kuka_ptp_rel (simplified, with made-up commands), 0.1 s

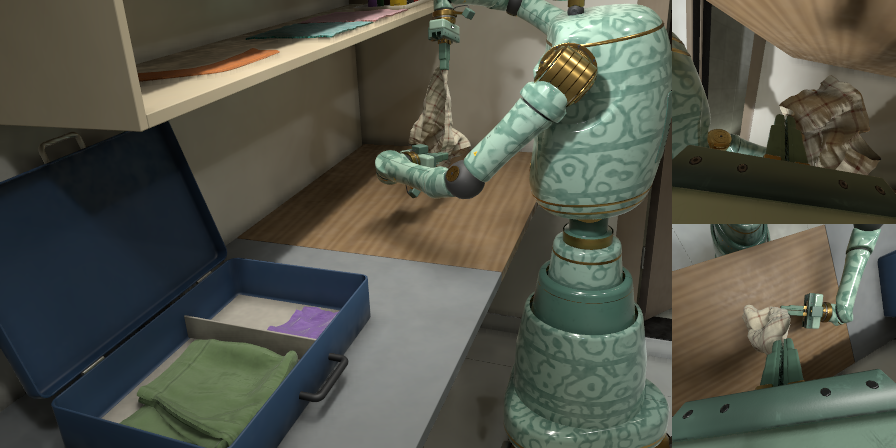R joints 122 50 -95 107 154 -99 99, 422 -160 401, -6 35 -93, 19 92 34, 2. L joints 45 9 -48 65 147 -99 -61, 409 -70 159, -48 -87 -11, 88 -48 -1, 2. Torso joints 349. Base. Camera -53 1706 748, 39 -83 -39, -92 -38 -9

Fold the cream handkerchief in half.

R: PTP_REL {A1 -0.31, A2 0.56, A3 -0.13, A4 0.29, A5 0.16, A6 1.01, A7 0.92}
R: GRIP(5.2)
L: PTP_REL {A1 0.03, A2 1.77, A3 -0.15, A4 2.77, A5 -1.21, A6 0.87, A7 1.40}
L: GRIP(0.0)
